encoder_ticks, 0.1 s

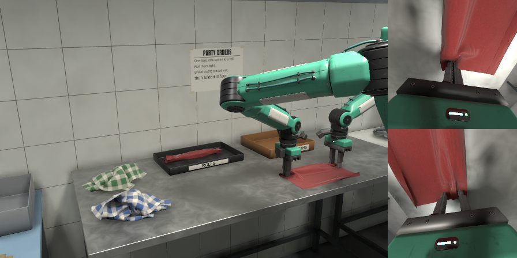R joints 77 36 -114 108 67 -64 -5, 475 -149 17, 1 0 -100, 100 -9 1, 30. L joints 77 29 -113 101 72 -64 -20, 507 109 19, 0 -1 -100, -99 13 0, 2. Torso joints 781. Base. Camera -411 1031 567, 85 -46 -27, -48 -88 -3
2920,2455,747,3274,2813,1323,1995,30,2923,2382,768,3192,2867,1319,1821,2,781,0,0,2048

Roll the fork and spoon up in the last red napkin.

2923,2455,748,3287,2802,1316,2015,30,2923,2382,768,3192,2867,1319,1821,3,781,0,0,2048
